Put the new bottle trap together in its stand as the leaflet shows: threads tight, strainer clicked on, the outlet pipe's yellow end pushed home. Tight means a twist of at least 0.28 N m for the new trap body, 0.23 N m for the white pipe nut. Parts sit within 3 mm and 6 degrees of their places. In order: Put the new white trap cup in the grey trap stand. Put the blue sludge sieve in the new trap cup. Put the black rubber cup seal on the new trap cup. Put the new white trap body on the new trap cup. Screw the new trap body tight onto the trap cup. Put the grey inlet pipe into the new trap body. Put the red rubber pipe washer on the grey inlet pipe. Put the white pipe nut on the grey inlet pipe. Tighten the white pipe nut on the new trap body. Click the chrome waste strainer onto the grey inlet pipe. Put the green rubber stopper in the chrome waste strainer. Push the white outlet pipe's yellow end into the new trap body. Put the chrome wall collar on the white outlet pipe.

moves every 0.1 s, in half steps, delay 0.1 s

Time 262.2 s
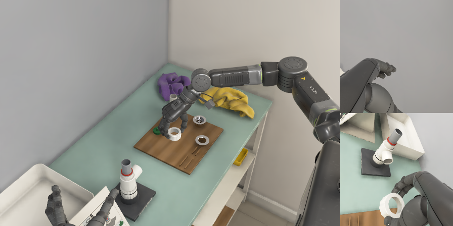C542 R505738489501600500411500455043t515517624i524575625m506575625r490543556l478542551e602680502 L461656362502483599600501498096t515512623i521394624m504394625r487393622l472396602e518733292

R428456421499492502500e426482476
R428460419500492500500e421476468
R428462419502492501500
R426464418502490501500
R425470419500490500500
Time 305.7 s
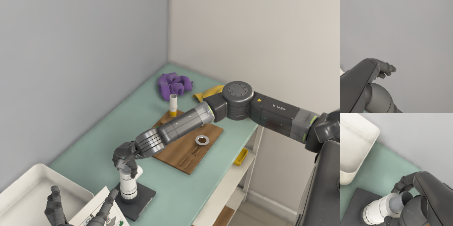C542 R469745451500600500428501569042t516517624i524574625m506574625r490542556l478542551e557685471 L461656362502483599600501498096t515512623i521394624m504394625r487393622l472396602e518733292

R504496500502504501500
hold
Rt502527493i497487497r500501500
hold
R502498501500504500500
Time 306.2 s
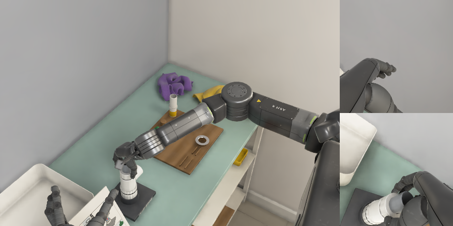C542 R469745451500600500429500570042t516517624i523575625m506575625r490543556l478542551e556685471 L461656362502483599600501498096t515512623i521394624m504394625r487393622l472396602e518733292

R502498501500512500500
R502496501500516500500
R503496502500518500500
R503496499500518500500t501526494m501487496
R504496500500520500500
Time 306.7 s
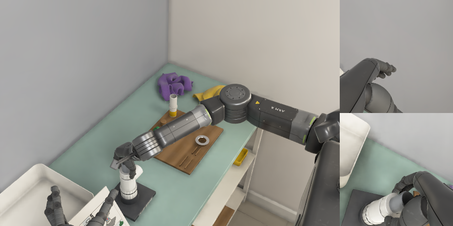C542 R469745451501600500438500579042t515517624i523575625m506575625r490543556l478542551e554685468 L461656362502483599600501498096t515512623i521394624m504394625r487393622l472396602e518733292

R503496502500516500500
hold
hold
hold
R502498501499508502500
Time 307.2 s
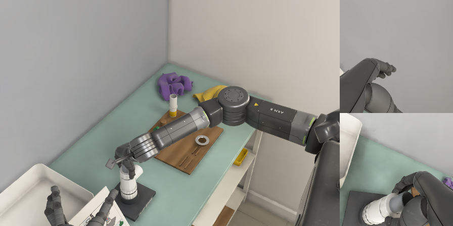C542 R469745451501600500444500583042t515517624i523575625m507575625r490543556l478542551e553685466 L461656362502483599600501498096t515512623i521394624m504394625r487393622l472396602e518733292

R503498499499514502500
R503496499500518500500
R503496499500518500500
R503496499500518500500
R504496500500518500500
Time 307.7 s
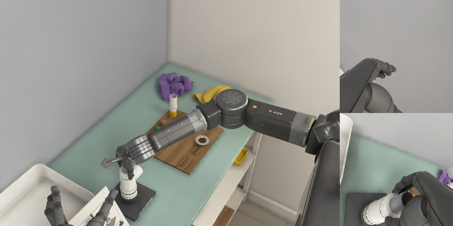C542 R469745451500600500456500590042t514517624i523575625m507575625r490543556l478542551e551686463 L461656362502483599600501498096t515512623i521394624m504394625r487393622l472396602e518733292

R504498500500512500500
hold
hold
R503496502500506500500
R502496501500512500500
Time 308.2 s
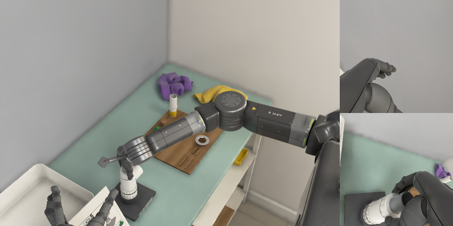C542 R469745451500600500462500593042t514517624i523575625m507575625r490543556l478542551e550686461 L461656362502483599600501498096t515512623i521394624m504394625r487393622l472396602e518733292

R503496499500516500500
R503496499500518500500
R504496500500518500500t504526494i499487498e491496480
R503496502500516500500
R503496502500516500500
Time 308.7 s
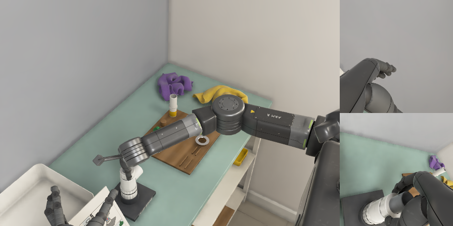C542 R469745451501600500476500597042t515517624i523575625m507575625r490543556l478542551e548686457 L461656362502483599600501498096t515512623i521394624m504394625r487393622l472396602e518733292

R504498500500516500500
R503498499500518500500
R503498499500516500500
R504496500500510500500
hold
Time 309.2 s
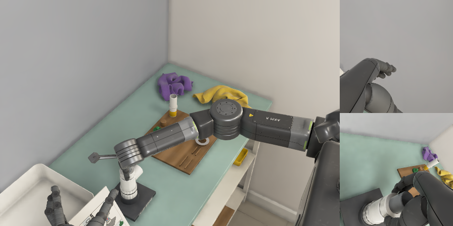C542 R469745451501600500489500599042t516517624i523575625m507575625r490543556l478542551e546687453 L461656362502483599600501498096t515512623i521394624m504394625r487393622l472396602e518733292

R503496502
hold
hold
R502496501499508502500
R503496499499516502500
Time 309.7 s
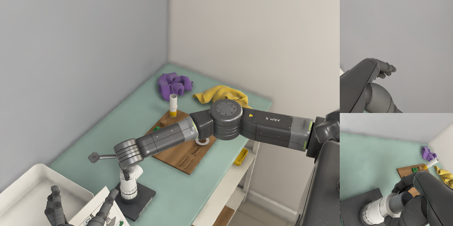C542 R469745451500600500490500600042t516517624i523575625m507575625r490543556l478542551e546687452 L461656362502483599600501498096t515512623i521394624m504394625r487393622l472396602e518733292

R503496499500520500500
R503496499500520500500
R502496501500520500500
R504496500500520500500
R504496500500520500500
